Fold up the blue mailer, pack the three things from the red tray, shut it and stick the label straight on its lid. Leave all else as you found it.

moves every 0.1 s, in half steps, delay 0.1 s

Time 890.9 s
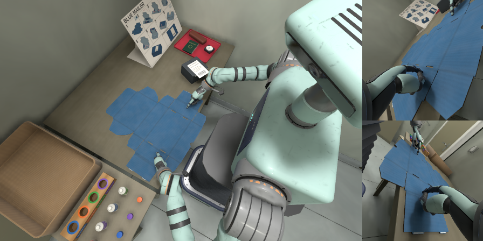C564 R535704373490599495412489455000t528566580i525594601m504534554e631652388 L491704285494599510553511416000t528434579i524407601m504466554e528652190

R540508481 L549508472
R531508484i500486504 L536506478i500512504
R521508491i500486504 L526506485i500513504
R514508496i500486504 L513508491
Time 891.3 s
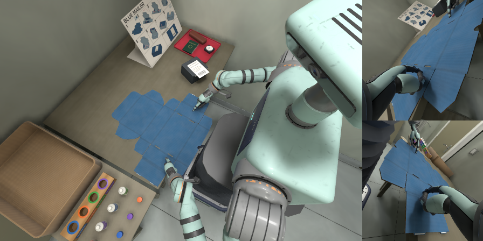C564 R542704369490599495412489455000t528566580i524594601m504534554e637650386 L500704279494599509553511416000t528434579i523407602m504466554e535650186

Ri500485504
R504508499
hold
Ri500484504
Li500514504
hold
Ri501484504 L505508497
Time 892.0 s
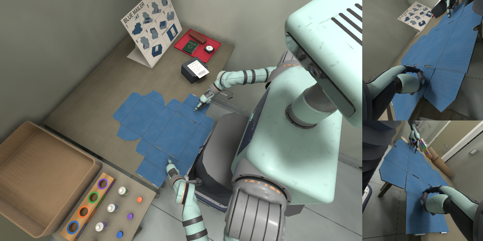C564 R542704368490599495412489455000t528566580i524593601m504534554e637650386 L501704279494599510553511416000t528434579i524407602m504466554e536650186

L508508494
Ri501484504 L513506494
R507510503 L516506494i501515504
R507510503i500484504 L516508494
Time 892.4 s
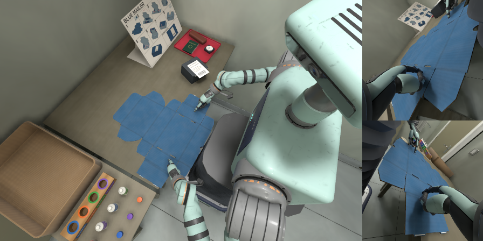C564 R543704369490599495412488455000t528566580i525593602m504534554e638650386 L503703278494599509553511416000t528434579i524407602m504466554e538650185

L516508494
R506510501 L513508494i500514503
Ri498484504 L511508495
R506510501
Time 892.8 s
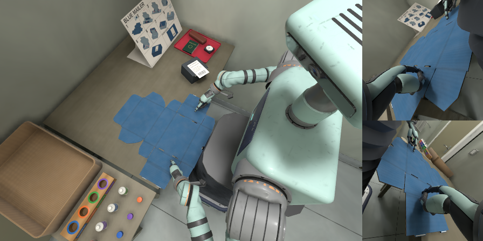C564 R543704369490599494412488455000t528566580i526592602m504534554e638649386 L505703278494599510554511416000t528434579i524408602m504466554e540649184

L505508497
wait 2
R504510502i498484505
R502510503 L502508499 B499500500
R499510506i497484504 L498508501i501515504 B497500500
R497510507i497485504 L497508502 B496500500
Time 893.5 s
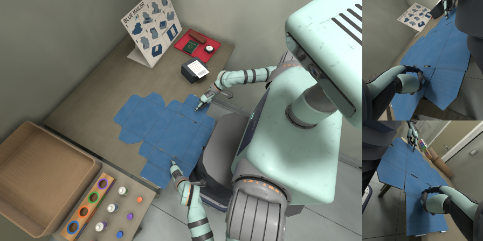C564 R543703369490599494412488454000t528566580i525592602m504534554e638649387 L505703278494599510554511416000t528434579i524408602m504466554e540649184

R494510509 L493508504 B495501500
R491510511 L490508507 B493501500
R489510512 L488508508 B491500500
R487510513e481512501 L487508509 B490500500
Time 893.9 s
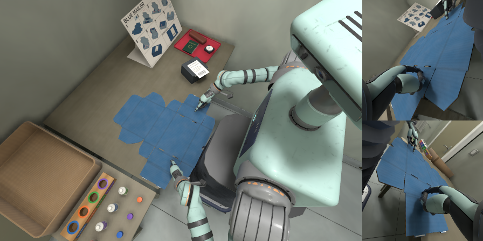C564 R543703369490599494412488454000t528566580i525591603m504534554e638650387 L505703278494599510554511416000t528434579i525408602m504466554e540650184

R484510516i497486503 L485508510 B489501500
R482510517i497487503 L482508512 B488501500
R482510517 L480508513 B487501500
R479510519i497486503 L480508513 B486501501
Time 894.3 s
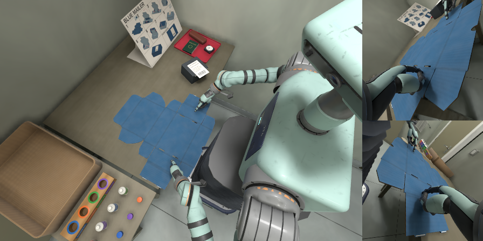C564 R543703369490599494412489454000t528566580i525592602m504534554e638651385 L505703278494599510554511416000t528434579i525408602m504466554e540652184

R477510520 L478508514i500514504 B485501501
R477510520i497486503 L477508516i500514504 B485501500
R477510520 L477508516 B485501500
R476510521 L475508517 B484501500
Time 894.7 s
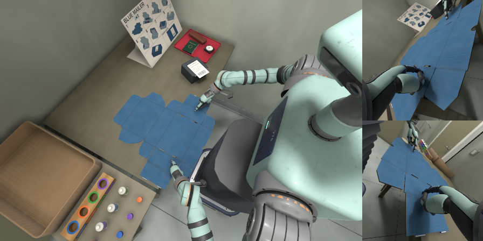C564 R543704368490599494412488454000t528566580i524592602m504534554e638652384 L505703277494599510554511416000t528434579i525408602m504466554e541654184

R474510522 L474510515 B484501500
R476510521i497486504 L475510517 B484501500
R476510521 L475508517i499513503 B484501500
R476510521e471510503 L475508517 B484501500
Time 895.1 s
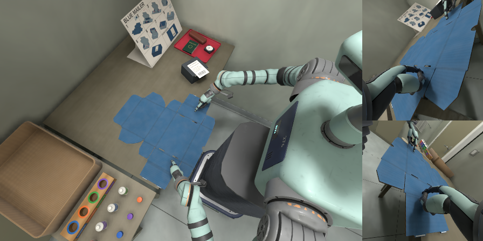C564 R543704369490599494412489454000t528566580i524592602m504534554e638653383 L505703277494599510554511416000t528434579i525408602m504466554e542655184

R476510518 L477508516 B485501500
R478510517 L478510514 B486501500
R479510519 L477508513 B487501501
R481510518i497486504 L479508512 B487501501
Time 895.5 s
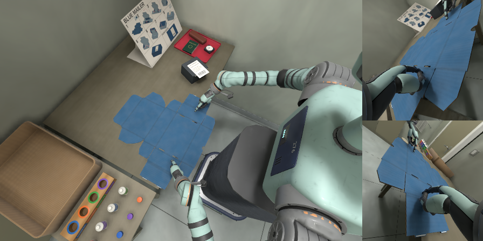C564 R543703369490599494412488454000t528566580i524592602m504534554e638654381 L505703278494599510554511416000t528434579i524408602m504466554e542656184

R481510515 L481508511 B488501500
R484510513 L484508508 B490501500
R487510513 L486508507 B491501500
R489512512i497487503 L487508506 B492501500
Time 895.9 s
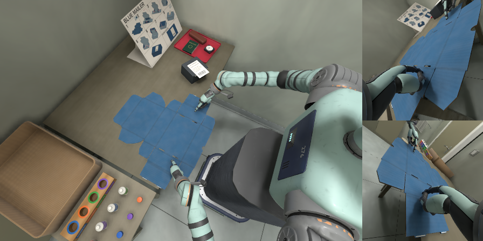C564 R543703368490599494412488454000t528566580i524591603m504534554e638654379 L505703277494599509554511416000t528434579i524408602m504466554e543656184

R491512511 L491508504 B493500500
R493510507 L492508503 B495500500
R497510507 L497508502i499514504 B497500500
Ri498488503 L498508501
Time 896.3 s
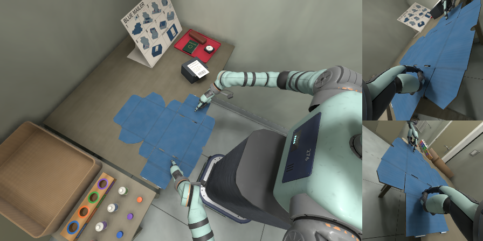C564 R543703368490599494412488454000t528566580i524592602m504534554e638654378 L505704277494599509554511416000t528434579i525407602m504466554e544657184

hold
hold
hold
R497476502500500500500 L496476501500502500500
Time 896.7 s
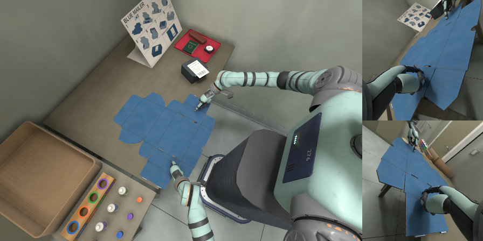C564 R543703369490599494412488454000t528566580i523589603m504534554e638654378 L505703277494599510553511416000t528434579i525411603m504466554e544657184

R489456509502498499500 L489456502500504500500
R469464525504494495500i500501500 L466464503494514499500i499500500
R449482543503490493500i502508498 L443482502494524499500i500492498
R436492555504488492500i502509498 L427492503496528498500i500491498
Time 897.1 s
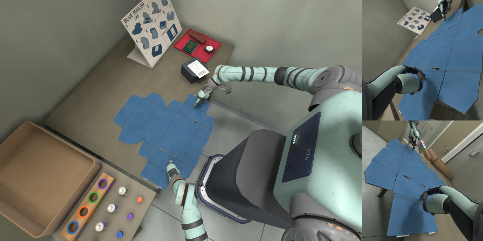C564 R536697375492600495414491450000t528566580i523585604m504534554e630649383 L498697278495600508544510411000t528434579i523416605m504466554e533649184

R431498558506488494500i502507498 L420496503496532498500i501491497
R432498557506488494500 L417498502494532499500
R440500550506490494500i500503499 L418496504494532499500e442462546
R460514534505492497500 L418496504494532499500
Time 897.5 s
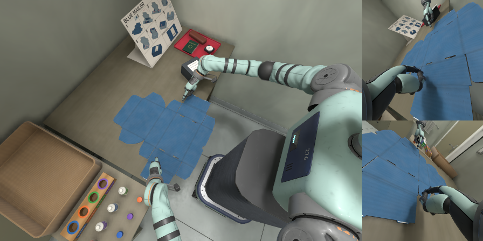C564 R521698387498600498419497442000t528566580i524592602m504534554e608644384 L479697279498600505521505402000t528434579i524408602m504466554e517638191

R481528515 L421496504496532501500
R493520504 L427496505497530499500
L436500504497526499500
L459516503497518499500
